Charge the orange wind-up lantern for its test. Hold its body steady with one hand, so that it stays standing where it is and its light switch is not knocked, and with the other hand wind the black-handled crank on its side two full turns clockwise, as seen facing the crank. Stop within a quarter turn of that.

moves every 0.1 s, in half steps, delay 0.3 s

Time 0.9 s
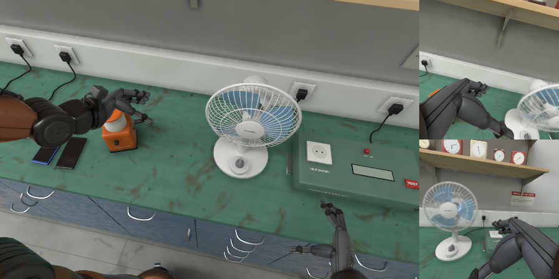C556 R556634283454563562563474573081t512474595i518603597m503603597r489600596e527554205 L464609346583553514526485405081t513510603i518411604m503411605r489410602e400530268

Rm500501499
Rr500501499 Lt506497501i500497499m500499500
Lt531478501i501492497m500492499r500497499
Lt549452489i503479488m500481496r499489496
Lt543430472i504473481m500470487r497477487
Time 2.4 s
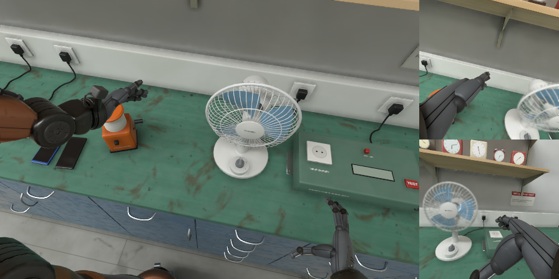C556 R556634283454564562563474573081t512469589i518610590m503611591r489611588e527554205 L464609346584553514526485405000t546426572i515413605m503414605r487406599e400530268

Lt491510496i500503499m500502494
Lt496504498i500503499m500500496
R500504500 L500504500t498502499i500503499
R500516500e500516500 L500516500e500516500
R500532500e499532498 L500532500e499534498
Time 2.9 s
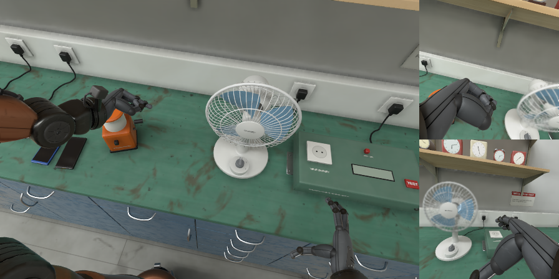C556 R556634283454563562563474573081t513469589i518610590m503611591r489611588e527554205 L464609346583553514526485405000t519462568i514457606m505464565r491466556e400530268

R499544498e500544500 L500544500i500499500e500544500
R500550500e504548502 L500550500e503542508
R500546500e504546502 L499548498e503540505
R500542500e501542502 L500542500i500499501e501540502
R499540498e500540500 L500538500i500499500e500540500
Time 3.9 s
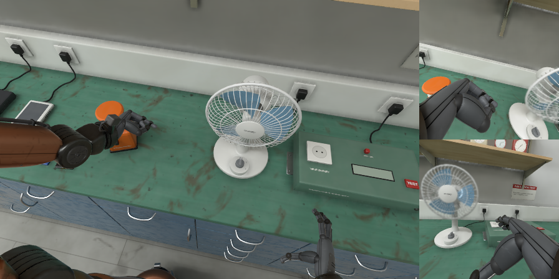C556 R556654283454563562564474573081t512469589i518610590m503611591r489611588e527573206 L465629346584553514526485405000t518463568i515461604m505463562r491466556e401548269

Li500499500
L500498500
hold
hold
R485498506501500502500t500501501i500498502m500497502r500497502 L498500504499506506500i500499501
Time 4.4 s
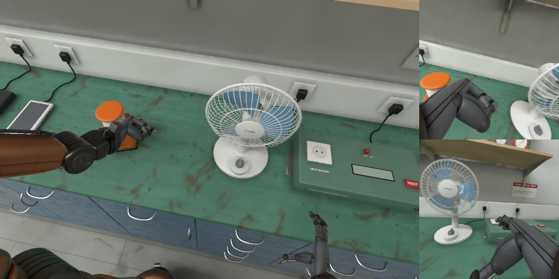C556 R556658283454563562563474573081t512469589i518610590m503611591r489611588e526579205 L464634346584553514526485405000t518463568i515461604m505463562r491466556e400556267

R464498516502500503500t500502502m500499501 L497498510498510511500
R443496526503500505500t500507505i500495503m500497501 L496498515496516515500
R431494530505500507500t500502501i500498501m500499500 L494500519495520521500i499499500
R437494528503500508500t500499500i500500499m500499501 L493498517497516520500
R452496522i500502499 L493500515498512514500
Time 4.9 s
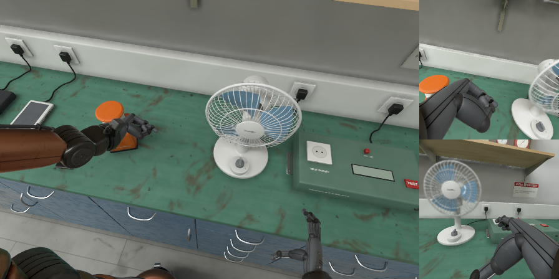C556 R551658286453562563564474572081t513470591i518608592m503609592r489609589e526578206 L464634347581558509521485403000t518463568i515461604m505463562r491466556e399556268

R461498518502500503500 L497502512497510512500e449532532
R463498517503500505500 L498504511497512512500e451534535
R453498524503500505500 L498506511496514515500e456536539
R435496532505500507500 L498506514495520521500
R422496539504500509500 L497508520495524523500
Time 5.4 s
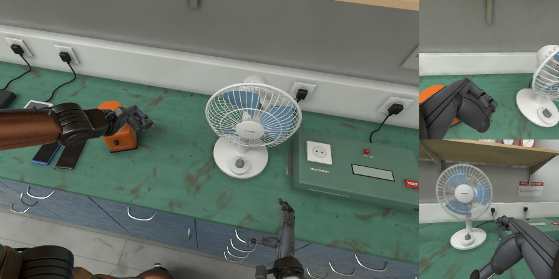C556 R536657292450558565565476572081t513471592i518608592m503608593r489608590e522576208 L462635351571570496511484402000t518463568i515460604m505463562r491466556e388562275

R417494542504502509500e469496539 L498510521493524525500
R420496543506502508500e467498543 L498510521494524526500
R420498543506500508500e470502541 L497510520496524525500
R420498543506500508500e470504541 L497512520496524525500
R418498544506500508500e467506543 L498512521494526526500
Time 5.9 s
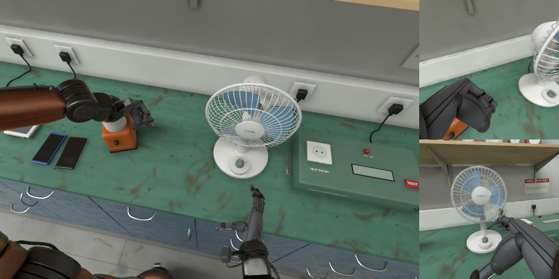C556 R516656302447551568568478570081t512471591i518608592m503608593r489608590e516575216 L461637356552583481495480402000t518463568i515460604m505463562r491466556e380572288

R418498544504500509500 L498514521494526526500
R419498545504500509500 L497516520496524525500
R419498545506502508500 L497518520496524525500
R421498547506502508500 L498518521494524526500
R422498549506500508500e455516544 L498520521494524526500
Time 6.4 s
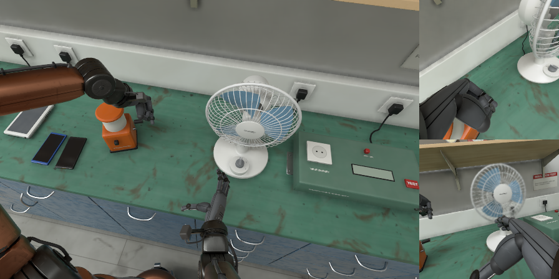C556 R494655315443543570569480569081t512471591i518608592m503608593r489608590e507576227 L458641361524591467479472406000t518463568i515460604m505463562r491466556e384577300

R421500547505500511500e453518544 L495522521496524525500
R421500547505500511500 L497524520496524525500
R422500549506500508500 L497524520497524527500
R423500550506502508500 L497526520497524527500
R423502550506502508500 L497528520496524525500
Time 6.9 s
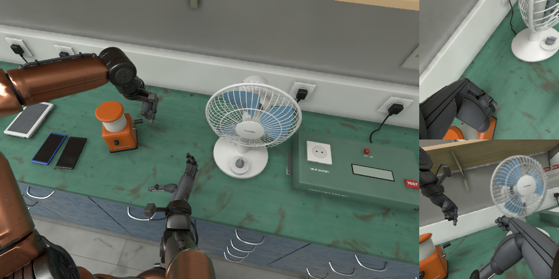C556 R471654328440534572572483568081t512471591i518608592m503608593r489608590e496581239 L456646367493591460467460415000t518463568i515460604m505463562r491466556e392584312

R423502550506500508500 L498528518496524525500
R423502550507500510500e447536533 L498530518494524526500
R424502552507500510500 L496530518494524526500
R424504552504500509500 L496532518496524525500
R426504551504502509500 L496534518496524525500
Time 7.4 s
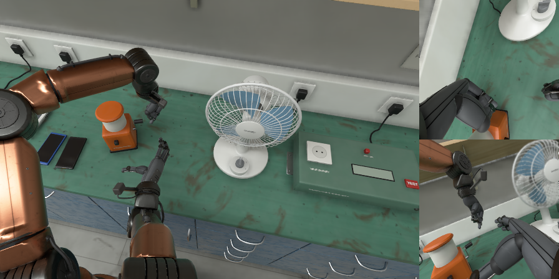C556 R450655342438525574573485567081t512471591i518608592m503608593r489608590e484589249 L454654373462584461460447425000t518463568i515460604m505463562r491466556e403592322

R427504552506502508500 L497534517496524525500
R436504548506500508500 L496530515496522522500e530538518
R453502534505500507500 L498522511499516516500e518534514
R471502518502500503500 L499514506500508510500e511522509
R487498507 L500504503501504504500
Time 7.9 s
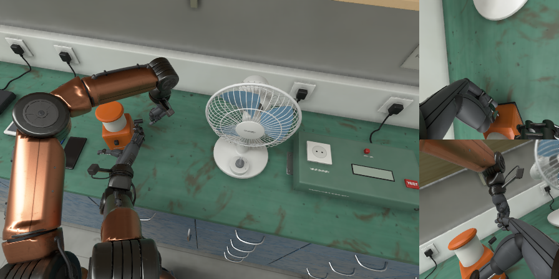C556 R429655357436515575575489566081t512471591i518608592m503608593r489608590e469602257 L452662378435569468459433437000t518463568i515460604m505463562r491466556e414601329

hold
L500498500500500500500
hold
L500500497
hold
hold
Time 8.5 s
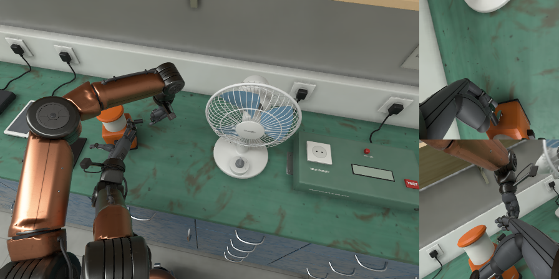C556 R423656361436512576575489565081t512471591i518608592m503608593r489608590e464607259 L451665380429565472460430440000t518463568i515460604m505463562r491466556e417607331

R497504512t500501500i500499500
R494508526
R490510537497498500500
R487510547497496500500
R486512549499496498500
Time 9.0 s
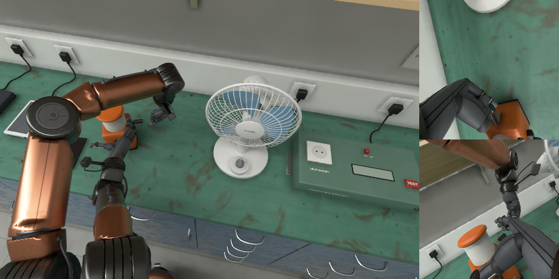C556 R423656363436512576575489565081t513471591i518607592m503608593r489608590e464609259 L451665379429565472460430440000t518463568i515460604m505463562r491466556e417607331

R488512548499498498500
R488510545499498498500
R489508540499498498500
R494506529
R497502520
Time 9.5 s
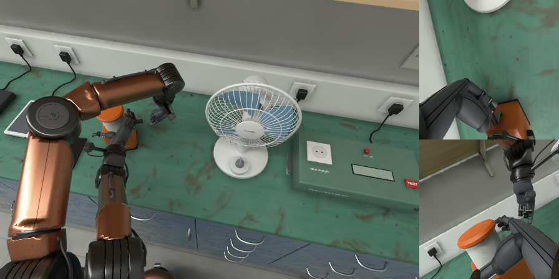C556 R419659376434514574573490568081t513471591i518607592m503608593r489608590e458622262 L451665380429565472460430440000t518463568i515460604m505463562r491466556e416607331

R499500508
hold
R502498499500500500500
hold
R500500500t500503503i500496504m500494505r500495504 L500500500
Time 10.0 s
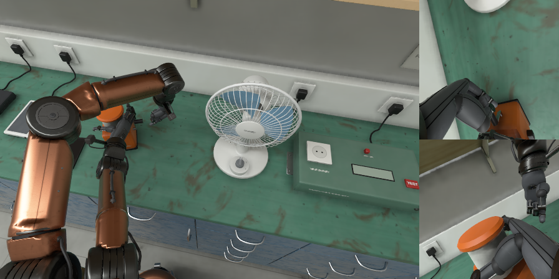C556 R418661381433515573572490568081t513471591i518607592m503608593r489608590e453636261 L451665379429565472460430440000t518463568i515460604m505463562r491466556e417607331

Rt500510508i500490508m500488509r500489509 L498502501498502501500
Rt500511508i500489508m500488509r500489508 L494506502500502503500
Ri500487508m500487507r500488508 L490512503499502506500
Rt500506503i500488507m500487505r500487505 L488516504497504507500
Rt500504502i500488505m500487503r500487503 L487516502497504507500
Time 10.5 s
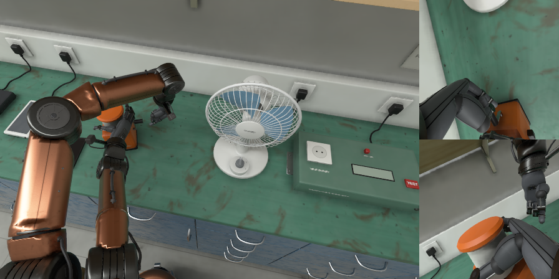C556 R418661381433515573572490568081t512477596i518601597m503601599r489602596e453636261 L451666380428564472460430441000t518463568i515460604m505463562r491466556e417607331

Rt500505502i500488503m500489501r500488501 L486514500499504508500e496516505
Rt500506503i500502499m500488500r500487500 L483512500499504508500e493518505
Rt500511503m500496500r500494500 L483510500497504507500e492514503
Rt500511503m500495500r500495500 L482508498497504507500e494508502
Rt500510501i500503499m500501500r500499500 L483506497497504507500e493504500
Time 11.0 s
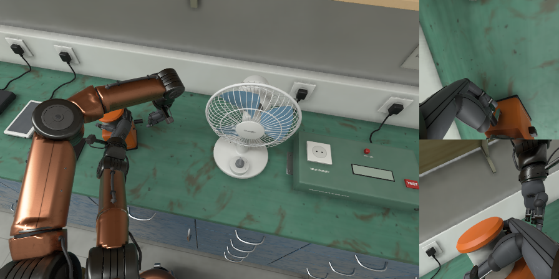C556 R418661382433515573572490568081t512487602i517584605m503582605r489582602e453636261 L447670381423558473463426444000t518463568i515460604m505463562r491466556e417610332

Rt500505501i500499500m500499500r500502501 L485504496499504506500
Rt500514502i500493502m500494500r500501501 L488502497499504506500
Rt501524501i500486503m500490499r500499501 L490502497
Rt501527500i500486503m500488499r500496500 L494500499
Rt501528499i500488503m500484498r500495500
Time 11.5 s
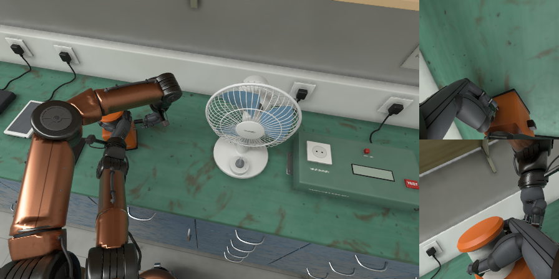C556 R418661381433515573572490568074t513498605i517590603m503580605r489580602e453636261 L443672380419553475466423446000t518463568i515460604m505463562r491466556e415612332

Rt500528497i500487503
Rr501495500
Rt500528498r501495500
hold
L498494504501500502500
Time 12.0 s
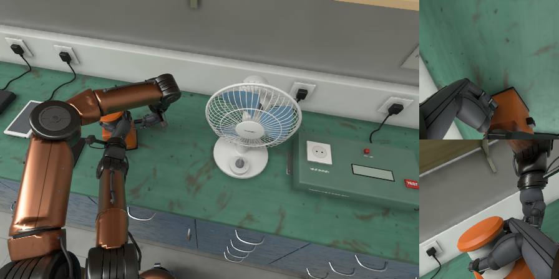C556 R418661381433515573572490568068t513501605i517585605m503578605r489579602e453636261 L441672380418552475467422447000t518463568i515460604m505463562r491466556e414612332

L497488512504500502500
L494486526506500501500
L492488537508500501500
L491496543511498502500i500497501
L491506543511496502500
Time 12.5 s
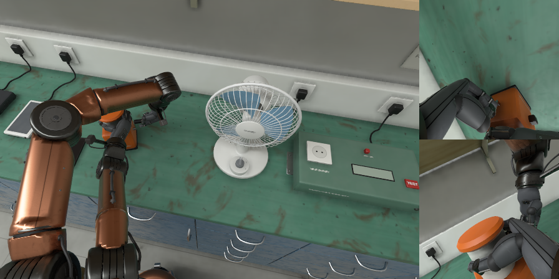C556 R418661382434515573573490568068t513500605i517584605m503578605r490578602e453637261 L441670382418552476467423445000t518463568i515460604m505463562r491466556e415611332

L494520539510496503500
L493530535508496504500i499497501e519542509
L494538526505496504500e515546507
L496544515502496503500
L501544504502496503500
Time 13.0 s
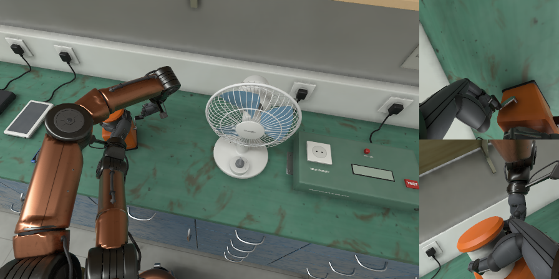C556 R418661382434515573573490568068t513500605i517584605m503578605r490578602e453637261 L438672394417552478471427438000t518463568i515459605m505463562r491466556e419615334

L501546494500496503500i500499500
Rt499529498i500489503m501486499r500495500 L504542482496498501500
L506538474494498499500
L506530464493498497500i501504499
R499498498499498498500 L509522457492500499500
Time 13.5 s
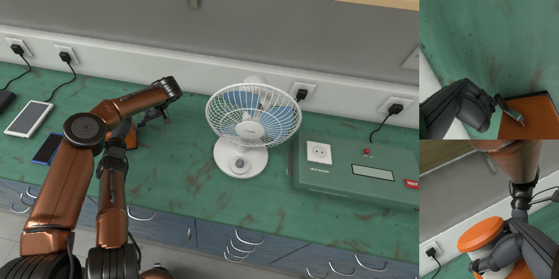C556 R418661382434515573573490568068t513500605i517584605m503578605r490578602e453636261 L438684396417550475476427436000t518463568i514458605m505463562r491466556e423626335

Rm500488498 L509508454492502499500i501505498e484484499
L508496453490502497500i500501499e483480500
L507484455489502495500i500501499e474490499
L509476457489504495500i500503499
L507466465493504497500i500505498
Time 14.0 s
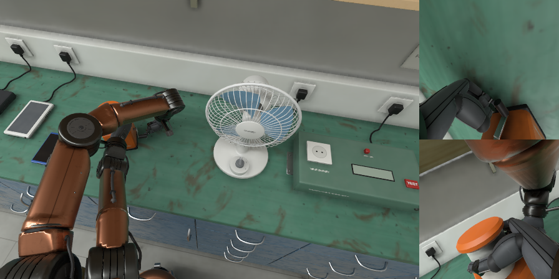C556 R418661382434515573573490568071t513499604i517588605m503577606r489577602e453636261 L440690385417549472474423442000t518463568i515460604m505463562r491466556e420627335

L506458474496504498500
L503454483498504497500i500502499
L500452493498504497500i500502499
L499454506500504497500i500503499
L497458517504502499500
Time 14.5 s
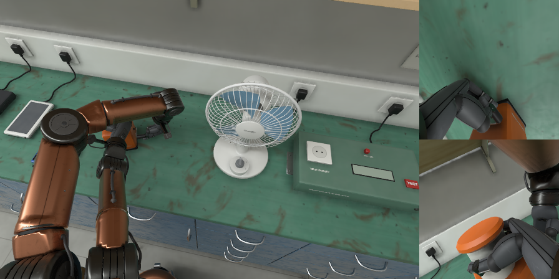C556 R418661382433515573572490568071t513499604i517588605m503577606r489577602e453636261 L442683376418550472469420448000t518463568i515462603m505463562r491466556e414621334

L495468521i501504498
L496482518503500500500i501505498
L497490510i501505498
hold
L500498500
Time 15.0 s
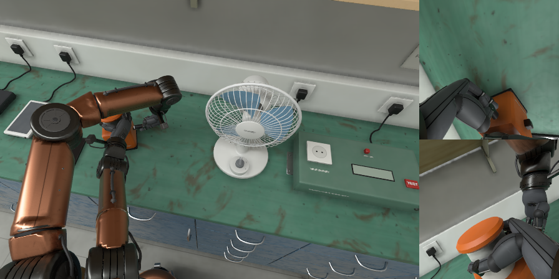C556 R418661382433515573572490568071t513499604i517588605m503577606r489577602e453636261 L442672379418551474467421448000t518463568i516466602m505463562r491466556e413615333

Rt498530498i501486503 Li499496502
Li499494503
L499506496i499495502
L501510494i498493503
hold
L500498500i499497501
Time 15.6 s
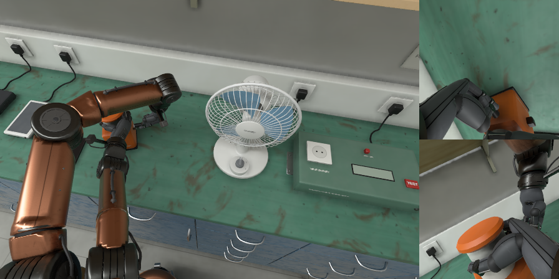C556 R418661382433515573572490568069t513500604i517585605m503577606r489577602e453636261 L441672380418551475467422447000t518463568i516466602m505463562r491466556e413615333

L499492506
L498486511503500500500
L495484523507500500500i500499500
L492484533510500500500i500499501
L491492539511498502500i500498501
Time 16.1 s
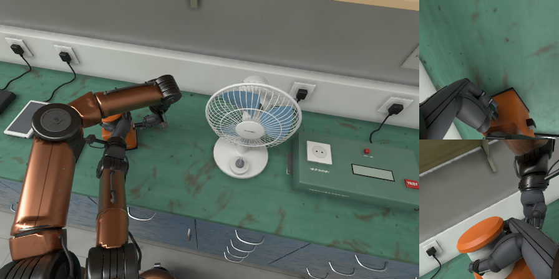C556 R418661382433516573572490568069t513500604i517585605m503577606r489578602e453636261 L441673380418551475467422447000t518463568i514460605m505463562r491466556e413615333

L490502541511496505500i499498501
L491514539510496503500i500501500
L493524535508496504500i500503499
L495534528505496504500
L497542520505496504500
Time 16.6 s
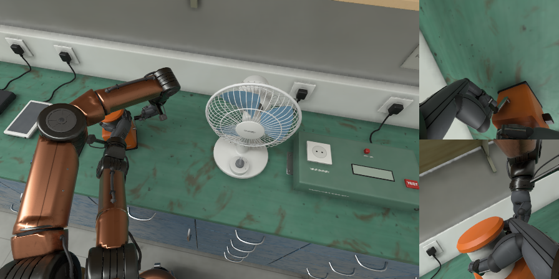C556 R418661382433516573572490569069t512500604i517585605m503577606r489578602e453636261 L439670390417552478470426440000t518463568i514458605m505463562r491466556e417616334

L499546508502496503500
Ri501490502r500495501 L500546497498496501500
L503544483497498500500i500498501
L506538474496498501500
L506530464493498500500e493502500
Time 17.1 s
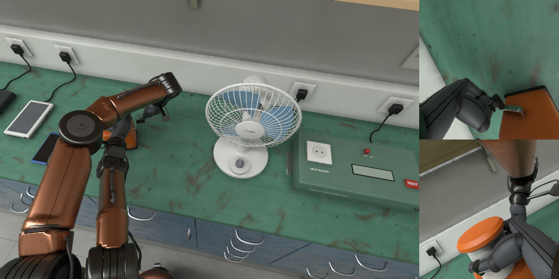C556 R418661382433516573572490569069t512500604i517585605m503577606r489578602e453636261 L438680396417550476475427436000t518463568i515462604m505463562r491466556e423624335

L509522457492500499500e487490499
L508508453490502497500i499498500e477490499
L509498451489502495500
L509484454489502495500
L510472459490504497500i499497501
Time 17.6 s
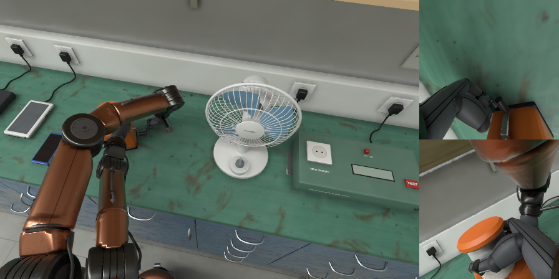C556 R418661382433516573572490569068t512500604i518585605m503578606r489578603e453636261 L439690389417549472475424440000t518463568i515460604m505463562r491466556e421627335

L507462465493504497500i499497501
L507458475495504496500
L502454489498504497500i500501500
L498452501499504498500
L499462508500504497500
